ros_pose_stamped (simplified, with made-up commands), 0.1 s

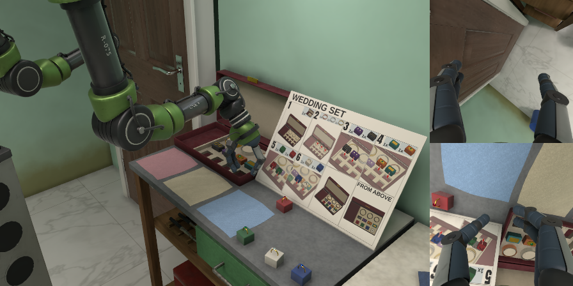R 476 -346 885, 1 2 -100, 0 100 2, 40, tips 0 -29 145, 12 28 147, -12 28 147. L 596 221 955, 48 0 -88, -88 0 -48, 126, tips 0 75 145, 12 -74 147, -12 -74 147. Camera -424 -798 1514, 75 46 -47, 51 -86 -4
right_pose: {position: {x: 0.4756, y: -0.3455, z: 0.8850}, orientation: {x: 0.001, y: 1.000, z: 0.008, w: 0.006}}
right_gripper: {position: 0.0399}
right_thumb: {thumb_x: 0.0000, thumb_y: -0.0291, thumb_z: 0.1454}
right_index: {index_x: 0.0115, index_y: 0.0278, index_z: 0.1469}
right_middle: {middle_x: -0.0115, middle_y: 0.0280, middle_z: 0.1472}
left_pose: {position: {x: 0.5965, y: 0.2207, z: 0.9552}, orientation: {x: -0.685, y: 0.686, z: -0.174, w: 0.174}}
left_gripper: {position: 0.1261}
left_thumb: {thumb_x: 0.0000, thumb_y: 0.0752, thumb_z: 0.1454}
left_index: {index_x: 0.0115, index_y: -0.0741, index_z: 0.1465}
left_middle: {middle_x: -0.0115, middle_y: -0.0741, middle_z: 0.1465}

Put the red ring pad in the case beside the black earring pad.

right_pose: {position: {x: 0.4676, y: -0.3640, z: 0.8843}, orientation: {x: 0.101, y: 0.995, z: 0.012, w: 0.005}}
right_gripper: {position: 0.0397}
right_thumb: {thumb_x: 0.0000, thumb_y: -0.0292, thumb_z: 0.1454}
right_index: {index_x: 0.0115, index_y: 0.0279, index_z: 0.1468}
right_middle: {middle_x: -0.0115, middle_y: 0.0281, middle_z: 0.1471}
left_pose: {position: {x: 0.5967, y: 0.2208, z: 0.9551}, orientation: {x: -0.685, y: 0.686, z: -0.175, w: 0.175}}
